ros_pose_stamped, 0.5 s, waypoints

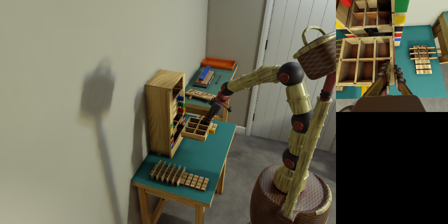R 607 -77 200, 40 14 -91, 29 -96 -2, 8. Base. Camera -131 1192 1268, 53 -64 -56, -78 -62 -3
pose: {position: {x: 0.6065, y: -0.0769, z: 0.2003}, orientation: {x: -0.966, y: -0.144, z: -0.212, w: 0.040}}
gripper: {position: 0.0084}
base: {forward: 0.0000, left: 0.0000, turn_left: 0.000}

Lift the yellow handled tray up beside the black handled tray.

pose: {position: {x: 0.6444, y: -0.0645, z: 0.2309}, orientation: {x: -0.966, y: -0.142, z: -0.212, w: 0.043}}
gripper: {position: 0.0000}
base: {forward: -0.0002, left: 0.0002, turn_left: 0.000}
